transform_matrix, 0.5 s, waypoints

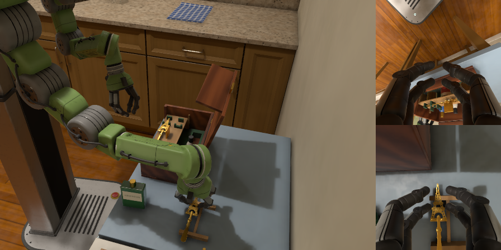R 584 -293 818, 5 36 -93, 99 -15 -1, 28, tips 18 -22 147, 18 21 146, -18 21 146, -18 -21 146. L 293 20 885, 26 -24 -94, 67 75 -1, 13, tips 18 15 146, 18 -14 146, -18 -14 146, -18 14 146. Base. Camera 607 -919 1570, -7 79 -61, 99 12 3
right matrix: 0.141 0.989 0.049 0.584 0.922 -0.149 0.358 -0.293 0.361 -0.005 -0.932 0.818; gripper: 0.028; thumb: 0.018 -0.022 0.147; index: 0.018 0.021 0.146; middle: -0.018 0.021 0.146; ring: -0.018 -0.021 0.146
left matrix: -0.699 0.666 0.260 0.293 0.622 0.746 -0.239 0.020 -0.353 -0.005 -0.936 0.885; gripper: 0.013; thumb: 0.018 0.015 0.146; index: 0.018 -0.014 0.146; middle: -0.018 -0.014 0.146; ring: -0.018 0.014 0.146
base: 0.000 0.000 0.000

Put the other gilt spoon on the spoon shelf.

right matrix: 0.141 0.989 0.053 0.584 0.922 -0.151 0.356 -0.294 0.360 -0.002 -0.933 0.812; gripper: 0.030; thumb: 0.018 -0.023 0.147; index: 0.018 0.023 0.147; middle: -0.018 0.012 0.146; ring: -0.018 -0.013 0.146
left matrix: -0.699 0.666 0.260 0.292 0.622 0.746 -0.239 0.021 -0.353 -0.006 -0.935 0.885; thumb: 0.018 0.015 0.147; index: 0.018 -0.015 0.147
